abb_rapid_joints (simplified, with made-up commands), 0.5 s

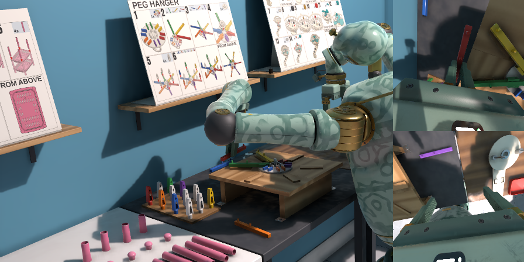R joints 152 38 -101 135 154 -95 119, 358 -125 189, 1 -1 -100, 0 -100 1, 110. L joints 118 50 -87 114 120 -105 10, 559 202 129, 25 -6 -97, -97 -4 -25, 11. Torso joints 145. Base. Camera -496 1411 610, 69 -69 -24, -72 -69 -9
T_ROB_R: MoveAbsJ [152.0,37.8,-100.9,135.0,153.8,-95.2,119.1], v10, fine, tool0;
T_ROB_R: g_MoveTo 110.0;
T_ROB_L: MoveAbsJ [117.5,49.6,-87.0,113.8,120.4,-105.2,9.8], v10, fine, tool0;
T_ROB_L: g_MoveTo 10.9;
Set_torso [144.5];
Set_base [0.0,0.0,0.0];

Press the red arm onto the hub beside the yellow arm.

T_ROB_L: MoveAbsJ [128.4,42.3,-91.2,124.8,138.8,-108.7,28.1], v300, fine, tool0;
T_ROB_L: g_MoveTo 0.0;
Set_base [0.2,0.0,0.0];
